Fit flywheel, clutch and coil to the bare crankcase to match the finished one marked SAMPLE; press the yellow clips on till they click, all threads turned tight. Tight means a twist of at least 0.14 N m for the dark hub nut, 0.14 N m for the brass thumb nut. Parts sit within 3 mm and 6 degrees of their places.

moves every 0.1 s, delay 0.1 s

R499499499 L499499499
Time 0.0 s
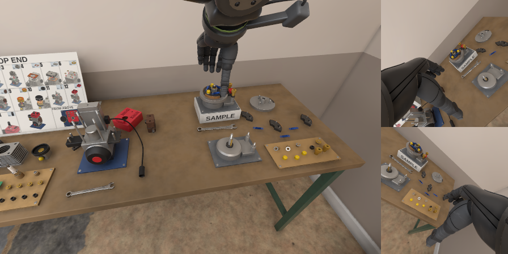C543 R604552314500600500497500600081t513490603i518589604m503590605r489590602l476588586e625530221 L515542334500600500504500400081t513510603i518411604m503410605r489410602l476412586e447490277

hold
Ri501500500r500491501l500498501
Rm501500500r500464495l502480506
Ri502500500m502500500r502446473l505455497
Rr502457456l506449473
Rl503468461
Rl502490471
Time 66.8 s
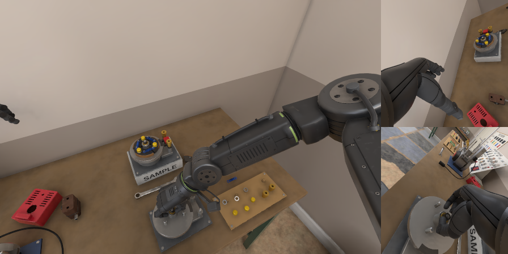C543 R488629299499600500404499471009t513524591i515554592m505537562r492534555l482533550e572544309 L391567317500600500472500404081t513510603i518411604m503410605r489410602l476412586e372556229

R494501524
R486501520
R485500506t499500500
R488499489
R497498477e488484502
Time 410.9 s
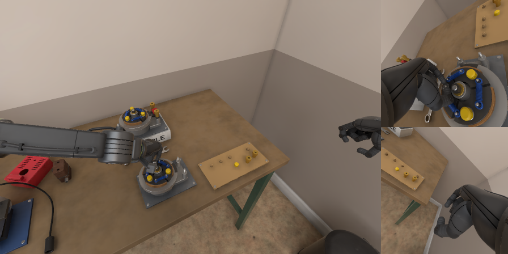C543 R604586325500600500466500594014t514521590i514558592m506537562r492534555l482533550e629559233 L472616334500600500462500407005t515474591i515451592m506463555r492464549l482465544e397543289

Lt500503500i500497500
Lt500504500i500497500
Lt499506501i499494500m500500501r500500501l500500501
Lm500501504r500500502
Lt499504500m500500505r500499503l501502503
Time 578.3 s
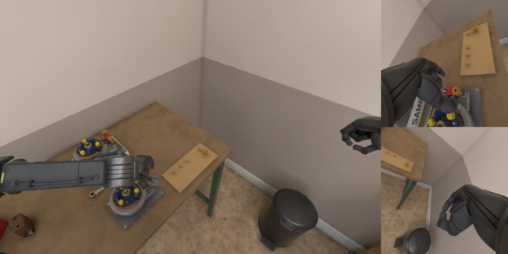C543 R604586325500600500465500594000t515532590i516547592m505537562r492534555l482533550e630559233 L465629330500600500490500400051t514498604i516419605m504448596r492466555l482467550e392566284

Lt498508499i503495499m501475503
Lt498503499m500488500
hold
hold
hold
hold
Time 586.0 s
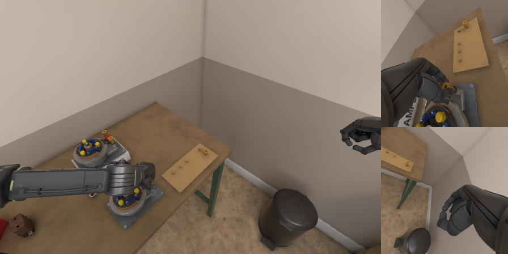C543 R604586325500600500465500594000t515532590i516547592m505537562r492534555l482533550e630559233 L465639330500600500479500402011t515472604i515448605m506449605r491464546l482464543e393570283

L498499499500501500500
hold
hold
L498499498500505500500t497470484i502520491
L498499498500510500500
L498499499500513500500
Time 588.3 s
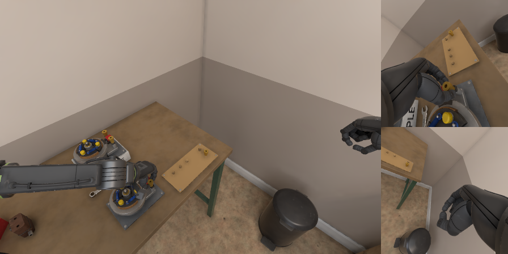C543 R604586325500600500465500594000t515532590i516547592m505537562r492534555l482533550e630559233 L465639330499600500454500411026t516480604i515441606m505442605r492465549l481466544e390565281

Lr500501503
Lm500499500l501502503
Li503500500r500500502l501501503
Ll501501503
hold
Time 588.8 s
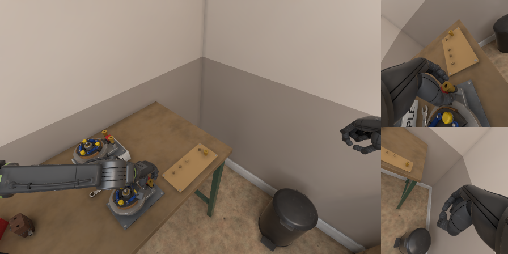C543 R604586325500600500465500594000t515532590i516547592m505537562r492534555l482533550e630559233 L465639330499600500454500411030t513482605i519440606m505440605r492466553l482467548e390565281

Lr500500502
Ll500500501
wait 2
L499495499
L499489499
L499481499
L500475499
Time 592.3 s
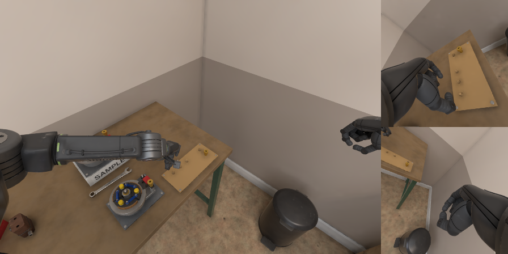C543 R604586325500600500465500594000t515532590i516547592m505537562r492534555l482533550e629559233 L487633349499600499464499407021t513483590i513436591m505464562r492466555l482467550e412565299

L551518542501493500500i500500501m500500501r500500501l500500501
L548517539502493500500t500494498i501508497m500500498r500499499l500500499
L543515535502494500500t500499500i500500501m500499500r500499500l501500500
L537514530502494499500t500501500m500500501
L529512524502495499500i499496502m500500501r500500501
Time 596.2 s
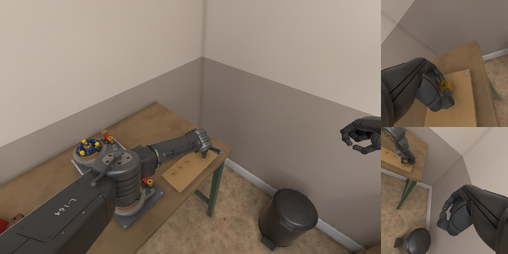C543 R604586325500600500465500594000t515532590i516547592m505537562r492534555l482533550e629559233 L516653374500600500478500402007t514476590i515448591m505463561r492466554l482467550e461583301

Lt500496499i501505498m500500497l501500498
Lm500500497r500500498l501500498
Li501506498r500500498
Lm500500497r500500498l500500498
hold
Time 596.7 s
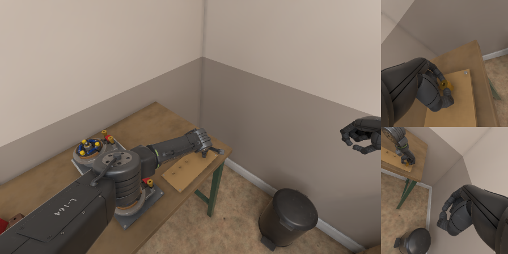C543 R604586325500600500465500594000t515532590i516547592m505537562r492534555l482533550e629559233 L516653374500600500478500402007t515475590i515448592m505463557r492466551l483467547e461583301

Lm500500498r500500498l500500498
Lm500500498r500500498
hold
L499496498m500499498r500499498l500499499
L499491498
L495484496500502500500
L488480493500507500500
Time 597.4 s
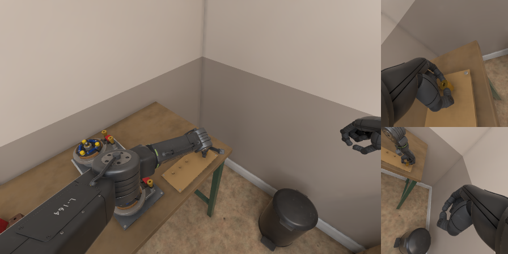C543 R604586325500600500465500594000t515532590i516547592m505537562r492534555l482533550e629559233 L516652374500600500478500402007t515475590i515448592m505462553r492465548l482466544e459582302

L478478487500512500500r499499499l500499499
L468479482500518500500
L458481475500522499500
L450482471500527499500e425484495
L444482467499529500500e426481490
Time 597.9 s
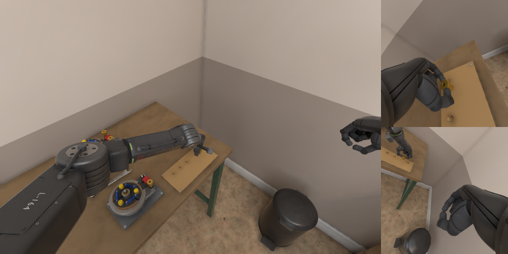C543 R604586325500600500465500594000t515532590i516547592m505537562r492534555l482533550e629559233 L505644368499600501458501409007t515475590i515448592m505462553r491465547l482465543e433578303

L442482466499531500500e430478485
L441482466499531500500e435477480
L441482466499531499500
L441482466499531499500
L441482466499531500500
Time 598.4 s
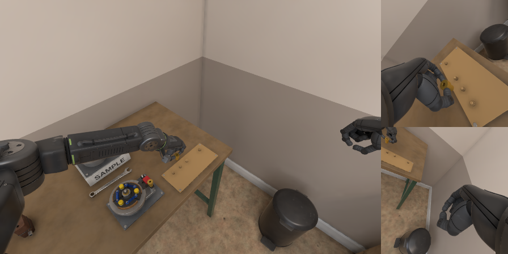C543 R604586325500600500465500594000t515532590i516547592m505537562r492534555l482533550e629559233 L482637355499600501423500436007t514475590i515449592m505462553r491465547l482465543e406569294

L443483467499531500500
L446484469499529500500
L454491473499526499500
L465503479499522499500
L477514486499516499500
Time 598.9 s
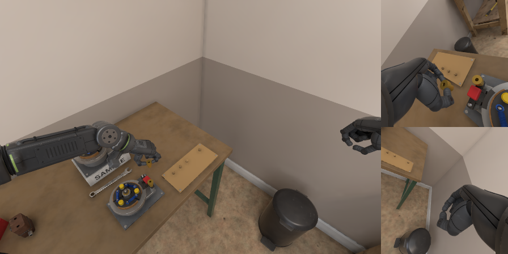C543 R604586325500600500465500594000t515532590i516547592m505537562r492534555l482533550e630559233 L461631343499600501405500469007t514475590i515449592m505462553r491465547l482465543e392567283

L488520493499509500500
L494517497
hold
hold
hold
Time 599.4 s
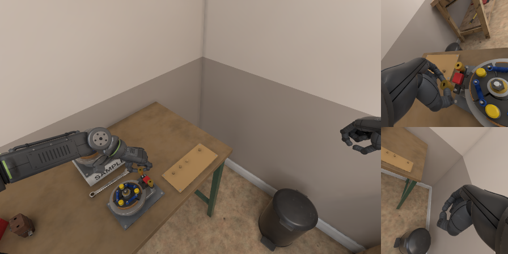C543 R604586325500600500465500594000t515532590i516547592m505537562r492534555l482533550e630559233 L455637340500600500402500482007t514475590i515449592m505462553r491465547l482465543e391571280

hold
hold
hold
L500500500
hold
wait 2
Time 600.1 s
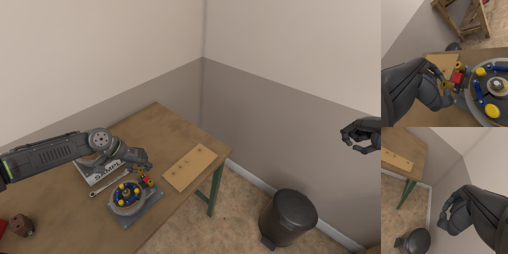C543 R604586325500600500465500594000t515532590i516547592m505537562r492534555l482533550e630559233 L456637340500600500402500482007t515475590i515448592m505462553r491465547l482465543e391571281

hold
L500500499501500498500
L499501499502500496500
L499503499
L499504499
L499506498501500499500
L500506498e502500503
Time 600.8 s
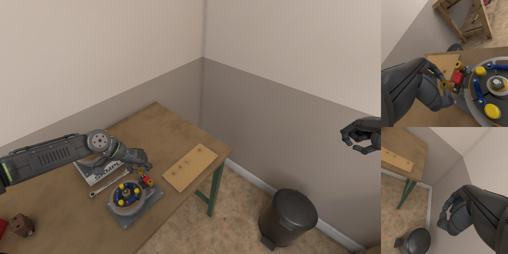C543 R604586325500600500465500594000t515532590i516547592m505537562r492534555l482533550e630559233 L456638340503600502402504482007t515475590i515448592m505462553r491465547l482465543e391572280

L500506499e501500501
L500504500
L499503499
hold
hold
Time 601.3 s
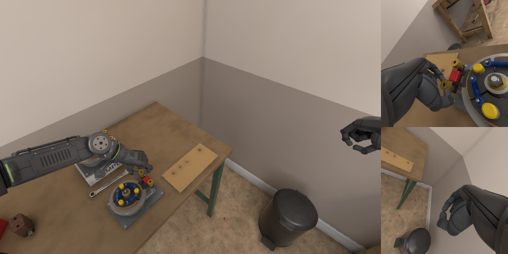C543 R604586325500600500465500594000t515532590i516547592m505537562r492534555l482533550e630559233 L456641340504600503402504482007t515476590i515448592m505462553r491465547l482465543e391572280

L500501499t501497499i501504498
Lt500499500i500501500
Lt500501500i500499500
Lt500502500
Lt500502500i500498500
Lt500503500i500498500
L499499499t499502500
Li499498500
L499499501t500499500m500501504r500502502l500501503
L497498512499500502500t500498500m500500505r500501505
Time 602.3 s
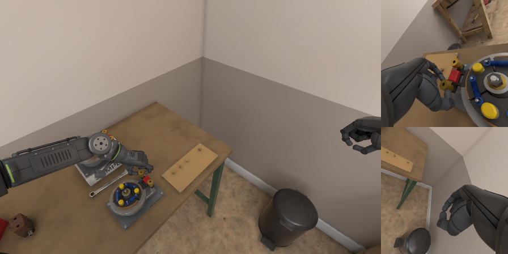C543 R604586325500600500465500594000t515532590i516547592m505537562r492534555l482533550e630559233 L456641340504600502402504482013t514479591i515445592m505463554r491465548l482465544e391573280

L494498520498501504500m500500505r500501504l501502503
L490498510m500500505l501501504
L488499491m500500504r500500502
L493499472m500500503
L504499464m500500502r500500502
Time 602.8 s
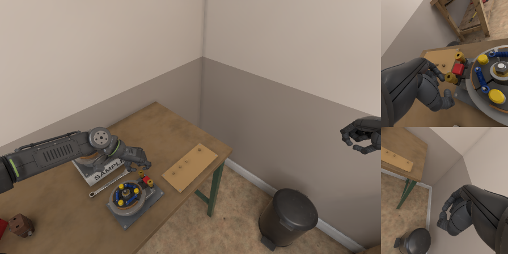C543 R604586325500600500465500594000t515532590i516547592m505537562r492534555l482533550e629559232 L452641342500600501401500483011t514477591i514444592m505463561r491466552l482467549e393572282

L516500471499500500500i501502498r500500502l500500501e494495495
L520500487i501506497
L518499511i500502499r500500502
L509500528
L495500533
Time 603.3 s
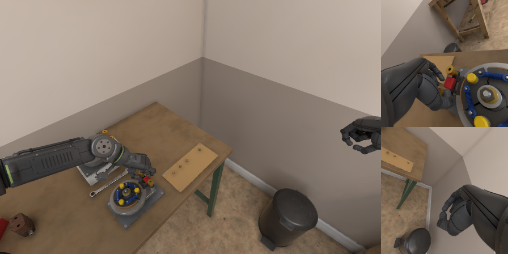C543 R604586325500600500465500594000t515532590i516547592m505537562r492534555l482533550e630559233 L458640338500600500402500483012t515478591i514444591m505463562r491466555l482467550e391571281

L483499528
L479500512t492496499
L482501491t495496498
L492499471t498499499
L503498463t499500500e483493483
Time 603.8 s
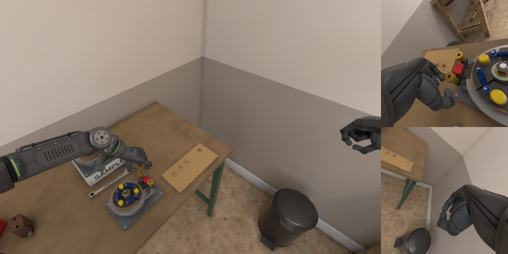C543 R604586325500600500465500594000t515532590i516547592m505537562r492534555l482533550e629558232 L453641342500600500402500483011t514477590i514444591m505463562r491466556l482467550e393572281

L515499470e494495495
L520500487
L517500511
L509501529
L495500533
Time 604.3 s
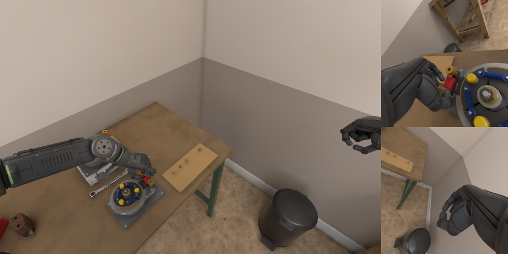C543 R604586325500600500465500594000t515532590i516547592m505537562r492534555l482533550e630559233 L458641337500600500402500483012t515478591i514444591m505463562r491466556l482467550e391571281

L484499528
L479500513t491497499
L482502492t493497498
L491500472t498499499
L503498462t499500500e483491484
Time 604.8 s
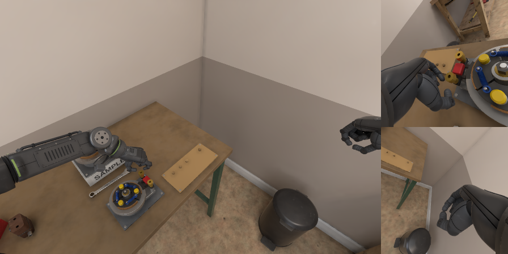C543 R604586325500600500465500594000t515532590i516547592m505537562r492534555l482533550e629559232 L452641341500600500402500483012t514477590i514443592m505463562r491466556l482467550e391572279

L515498470i500501500e493494494
L520499486i501505498
L517500511
L509500529
L495500533
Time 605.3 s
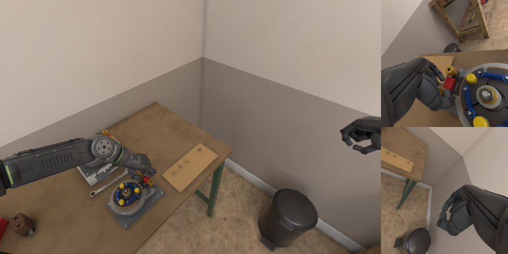C543 R604586325500600500465500594000t515532590i516547592m505537562r492534555l482533550e630559233 L459641338500600500401500483013t518479591i514444591m505463562r491466556l482467550e393572282

L484499528
L479500513t492495499
L481501491t495495499
L491500471t499499500
L503498462e483491484
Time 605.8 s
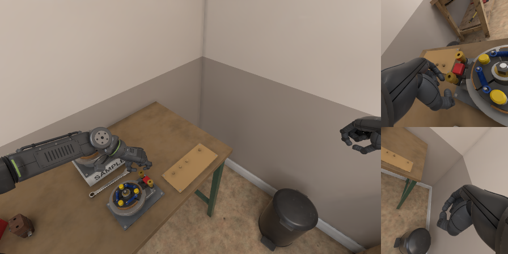C543 R604586325500600500465500594000t515532590i516547592m505537562r492534555l482533550e629558232 L453641342500600500402500483011t514477590i515444591m505463562r491466556l482467550e393573281

L515499470i500501500e493495494
L520500487i501505499e504497506
L517500511e515504516
L509500529
L495500533
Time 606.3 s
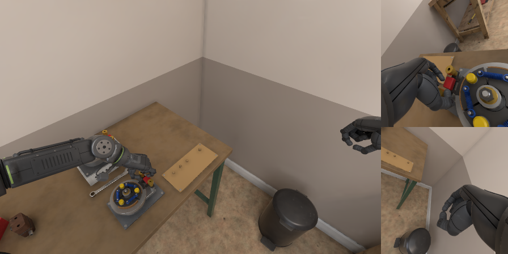C543 R604586325500600500465500594000t515532590i516547592m505537562r492534555l482533550e630559233 L458641337500600500402500483012t515478591i515444592m505463562r491466556l482467550e391571281

L484499528
L479500512t492495499
L481501491t495495498
L491499471t499499499
L502498463t499500500
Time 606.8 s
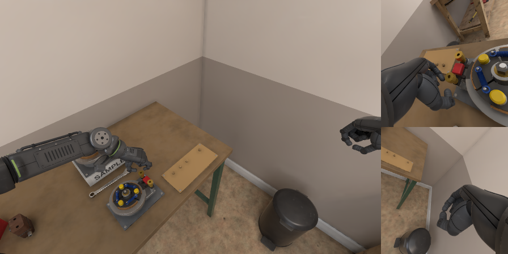C543 R604586325500600500465500594000t515532590i516547592m505537562r492534555l482533550e629558232 L453641342500600500402500483011t514477590i515444592m505463562r491466556l482467550e393573281

L515499470
L520500486e504498506
L518500511
L509501529
L495500533
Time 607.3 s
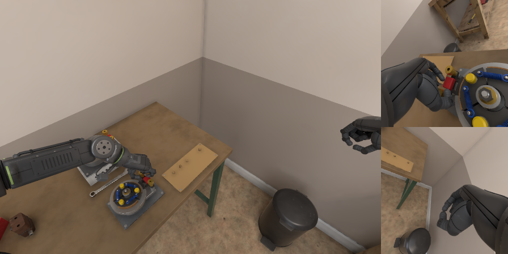C543 R604586325500600500465500594000t515532590i516547592m505537562r492534555l482533550e630559233 L459641338500600500401500483012t518479591i515444592m505463562r491466556l482467550e393572282

L484499528
L479499513t492497499
L482501492t493497498
L491500472t498499499
L503498462t499500500
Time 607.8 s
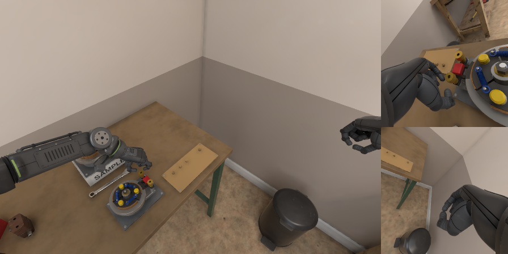C543 R604586325500600500465500594000t515532590i516547592m505537562r492534555l482533550e629558232 L452641341500600500402500483012t514477590i514443592m505463562r491466556l482467550e391572279

L515499470e493496493
L520500486e504497506
L517500512
L509501529
L495499534
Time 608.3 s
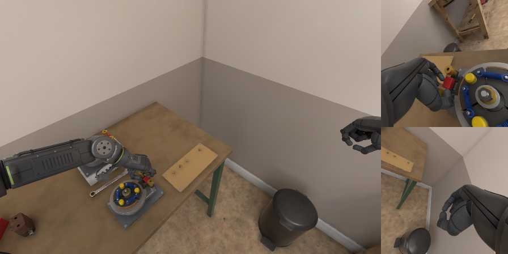C543 R604586325500600500465500594000t515532590i516547592m505537562r492534555l482533550e630559233 L459641338500600500401500483013t518479591i515444592m505463562r491466556l482467550e393572282

L484498528
L480499511t494496498
L482501490t496497498
L491499471t499499500
L503498463
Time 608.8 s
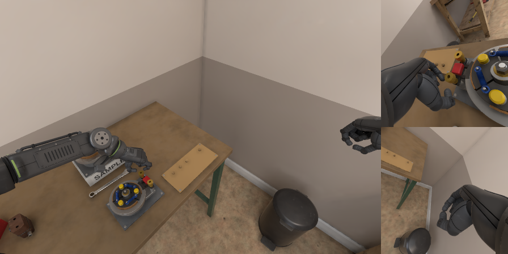C543 R604586325500600500465500594000t515532590i516547592m505537562r492534555l482533550e629559232 L452641341500600500402500483012t514477590i514442592m505463562r491466556l482467550e391572280

L515499471
L520500487e504498505
L517500511
L509500529
L495500532
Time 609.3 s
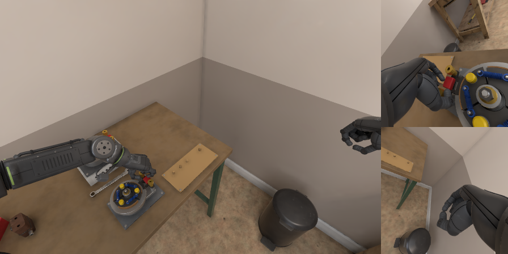C543 R604586325500600500465500594000t515532590i516547592m505537562r492534555l482533550e630559233 L459642338500600500401500483013t518479591i515444592m505463562r491466556l482467550e393573282

L485499530
L485500523t492497499
Lt494496498
L496499502t498499499
Lt499500500
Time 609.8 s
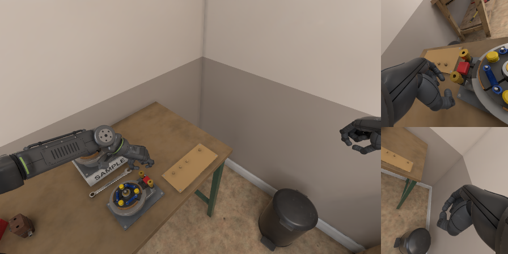C543 R604586325500600500465500594000t515532590i516547592m505537562r492534555l482533550e630558232 L455642346500600500402500483011t514477590i515444592m505463562r491466556l482467550e396574284

hold
hold
hold
hold
L500500500
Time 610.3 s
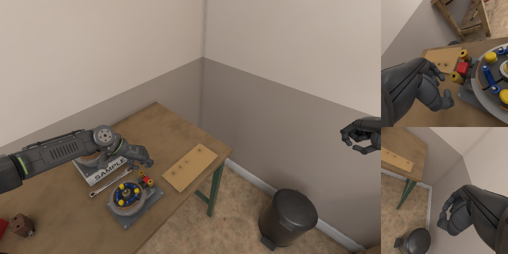C543 R604586325500600500465500594000t515532590i516547592m505537562r492534555l482533550e630559233 L454642346500600500402500483011t514478591i515444592m505463562r491466556l482467550e396574284

hold
L499500499
L499500499
hold
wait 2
L493499489
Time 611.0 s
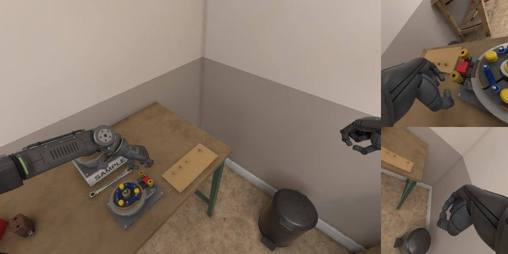C543 R604586325500600500465500594000t515532590i516547592m505537562r492534555l482533550e630559233 L454642346500600500402500483011t514478591i515444592m505463562r491466556l482467550e396574284

L489499478
L493499467
L504499463e483493484
L516501470
L521500486i501507498
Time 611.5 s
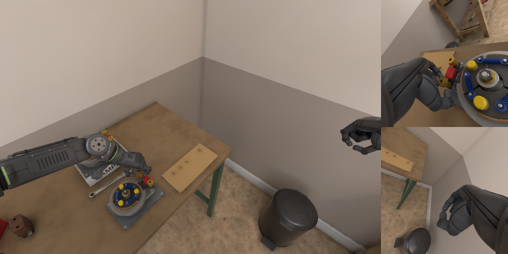C543 R604586325500600500465500594000t515532590i516547592m505537562r492534555l482533550e629559232 L453641336500600500402500482013t514478591i514440593m505463562r491466556l482467550e390572278

L518499510
L509500528i500501500
L495500534i500499500
L483499529
L479500512t490496499
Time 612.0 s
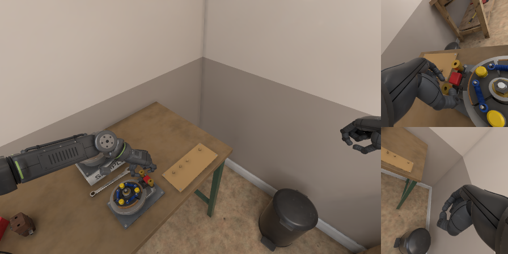C543 R604585325500600500465500594000t515532590i516547592m505537562r492534555l482533550e630559234 L456641344500600500402500482014t518480592i514444591m505463562r491466556l482467550e395573285

L482501490t495497498
L492499471t499499499e482493483
L503498463t501500500
L515499471i500502500
L520500487i501506498
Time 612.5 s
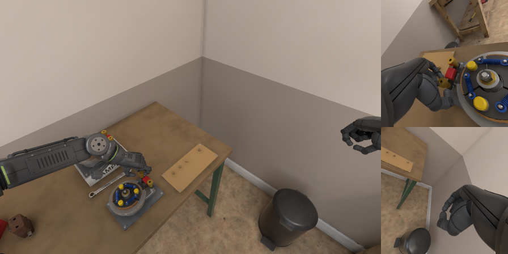C543 R604586325500600500465500594000t515532590i516547592m505537562r492534555l482533550e629559232 L453641336500600500402500482013t514477590i514440592m505463562r491466556l482467550e390572279

L517500511
L509501528i500501500
L495500533
L484499528
L478500513t491497500
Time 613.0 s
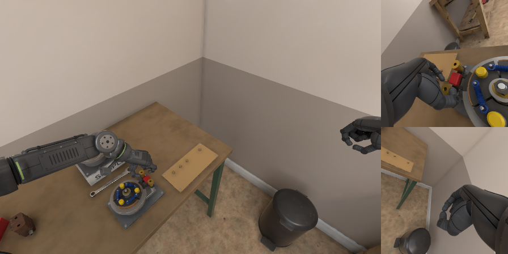C543 R604586325500600500465500594000t515532590i516547592m505537562r492534555l482533550e630559234 L457641343500600500402500483015t524481592i514444592m505463562r491466556l482467550e394574284

L481501492t492496499e488495489
L491500471t498499500
L503498462
L515499470i500501499
L520500486i501506498
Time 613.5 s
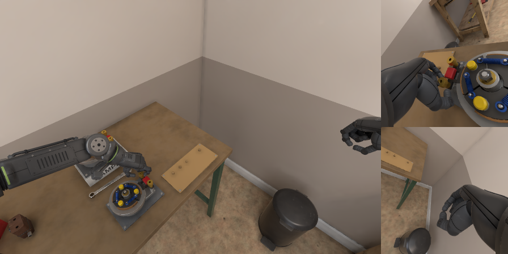C543 R604586325500600500465500594000t515532590i516547592m505537562r492534555l482533550e629559232 L454642335500600501402500483012t514477591i514442592m505463562r491466556l482467550e389572278

L518500511
L509500529i500501500
L495500533
L483499528t497498499
L480499511t495495498
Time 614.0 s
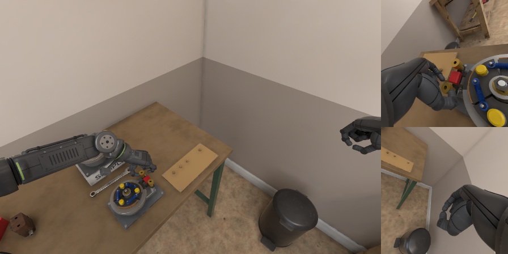C543 R604586325500600500465500594000t515532590i516547592m505537562r492534555l482533550e630559234 L456642344500600500402500483013t516480592i514444592m505463562r491466556l482467550e395574284

L482500489t497497498e487495488
L492499470t499499500e481492483
L503499463
L515500471t500501500i500502499
L519500487i501506498
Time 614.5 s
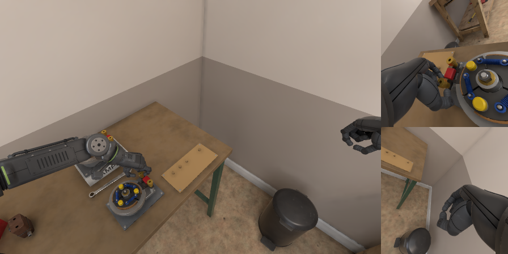C543 R604586325500600500465500594000t515532590i516547592m505537562r492534555l482533550e629559233 L454642335500600501402500483012t514477591i514443592m505463562r491466556l482467550e389572278

L517500511i500502499
L509500528
L495500533i500499500
L484499528
L480499511t493496498
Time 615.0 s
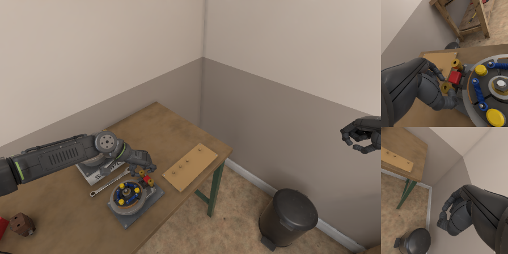C543 R604585325500600500465500594000t515532590i516547592m505537562r492534555l482533550e630559234 L457642343500600500402500483015t519481592i514444591m505463562r491466556l482467550e394574283

L482500490t497497499
L491499471t500499500e481492482
L503499463
L515500471
L520500487i501507498
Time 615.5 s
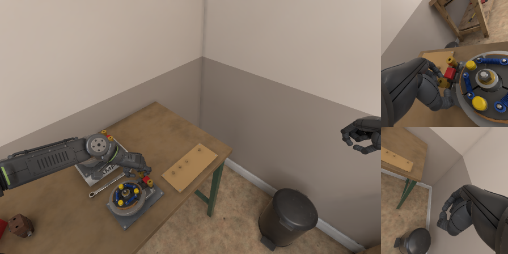C543 R604586325500600500465500594000t515532590i516547592m505537562r492534555l482533550e629559233 L454642335500600501402500483012t514477590i514442592m505463562r491466556l482467550e389572278

L517499511i500503500
L509500528i500501500
L495500533
L484499528
L480499511t494496498
